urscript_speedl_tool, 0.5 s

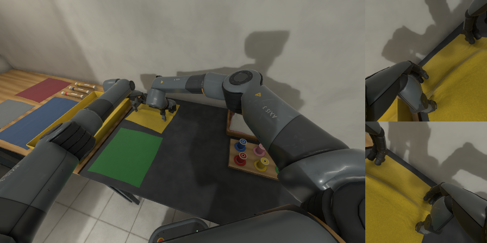R -85 548 547, 1 100 1, 40 -1 92, 61, tips 16 8 123, 27 85 125, 6 85 125, -13 40 67. L -263 545 620, -1 100 1, -40 1 -92, 60, tips 17 -8 123, 27 -85 125, 6 -85 125, -13 -40 66. Base. Head -12 48. Camera 554, 0 74 67, 100 0 0

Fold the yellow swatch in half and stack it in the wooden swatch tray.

speedl(in_tool([0.000, 0.001, 0.007, 0.00, 0.00, -0.01]), a=5) # right
rq_move(94) # right
set_thumb([0.000, 0.000, 0.000]) # right
set_index([0.000, 0.000, 0.000]) # right
set_middle([0.000, 0.000, 0.000]) # right
set_ring([0.000, 0.000, 0.000]) # right
speedl(in_tool([0.001, 0.001, 0.008, 0.00, 0.00, -0.01]), a=5) # left
rq_move(94) # left
set_thumb([0.000, 0.000, 0.000]) # left
set_index([0.000, 0.000, 0.000]) # left
set_middle([0.000, 0.000, 0.000]) # left
set_ring([0.000, 0.000, 0.000]) # left
set_base([0.000, 0.000, 0.000])
set_head([0.00, 0.00])
